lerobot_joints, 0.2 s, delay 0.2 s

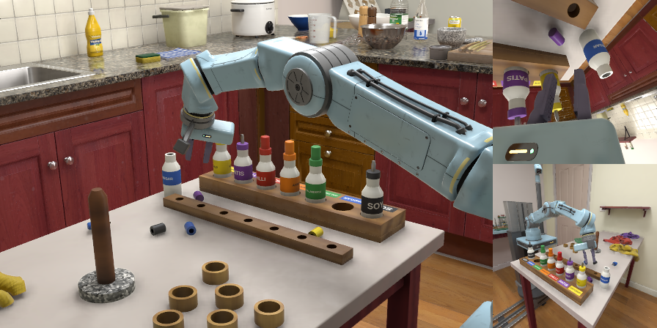R joints 9 66 -4 37 -17 63 23, 833 -157 112, 38 -14 -91, 73 66 20, 26. Torso joints 524. Camera -103 737 506, 63 -72 -31, -76 -65 -3
{"j1.pos": 9.3, "j2.pos": 66.4, "j3.pos": -4.3, "j4.pos": 36.6, "j5.pos": -16.9, "j6.pos": 62.5, "j7.pos": 23.0, "grip.pos": 35, "t1.pos": 524.4}

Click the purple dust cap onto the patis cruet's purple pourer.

{"j1.pos": 6.7, "j2.pos": 69.0, "j3.pos": -6.7, "j4.pos": 41.8, "j5.pos": -20.9, "j6.pos": 51.2, "j7.pos": 19.3, "grip.pos": 35, "t1.pos": 524.4}
